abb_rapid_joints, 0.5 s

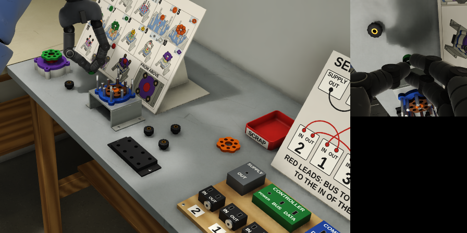R joints 134 -8 -130 106 -53 36 -142, 636 98 87, 0 -28 -96, 91 -40 12, 0, tips 0 -9 175, 15 10 177, -15 5 176. Torso joints 546. Camera -158 -977 832, 60 57 -56, 71 -70 5
MoveAbsJ [134.5,-8.3,-130.0,106.3,-52.7,36.0,-141.6], vmax, fine, tool0;
g_MoveTo 0.0;
Set_thumb [0.0,-8.9,174.5];
Set_index [15.2,10.4,177.2];
Set_middle [-15.2,4.6,176.3];
Set_torso [546.0];

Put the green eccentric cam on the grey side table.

MoveAbsJ [128.4,-7.9,-129.2,106.0,-54.7,30.6,-141.0], vmax, fine, tool0;
Set_thumb [0.0,-5.1,172.8];
Set_index [15.2,5.4,175.0];
Set_middle [-15.2,2.6,175.5];
